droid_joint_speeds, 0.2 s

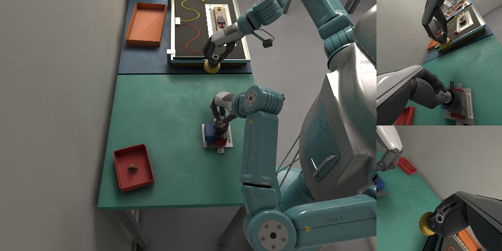R joints 146 71 -118 136 66 -64 58, 494 -257 151, 20 -4 -98, 96 21 19, 13, tips 16 31 124, 24 60 125, 6 59 125. L joints 92 17 -66 114 62 -86 42, 464 -41 109, 0 0 -100, -68 74 0, 3, tips 15 -38 124, 24 -55 126, 6 -58 125. Torso joints 197. Base. Camera 572 425 767, 0 -55 -84, -100 -4 3

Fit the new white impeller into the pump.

[0.00, 0.00, 0.00, 0.00, 0.00, 0.00, 0.00, 1.00, 0.000, 0.000, 0.000, 0.000, 0.000, 0.000, 0.000, 0.000, 0.000, -0.19, 0.20, -0.02, 0.31, -0.27, 0.29, -0.09, 1.00, 0.000, 0.000, 0.000, 0.000, 0.000, 0.000, 0.000, 0.000, 0.000, 0.000, 0.000, 0.000, 0.00]
